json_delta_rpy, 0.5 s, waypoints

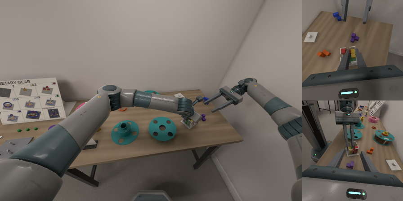R 614 -389 134, -22 83 -51, 97 26 0, 66. L 568 -287 77, 37 -52 -77, -81 -59 1, 24. Base. Head 0 41. Camera 140 -3 608, 75 0 -66, 0 -100 0

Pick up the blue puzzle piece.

{"right": {"position": {"x": 93.6, "y": -72.3, "z": -25.9}, "rotation": {"roll": -8.3, "pitch": -0.4, "yaw": -33.8}}, "left": {"position": {"x": -7.8, "y": 10.7, "z": 64.6}, "rotation": {"roll": -0.1, "pitch": -0.1, "yaw": 0.0}}, "head": {"pan": -0.1, "tilt": 0.0}}
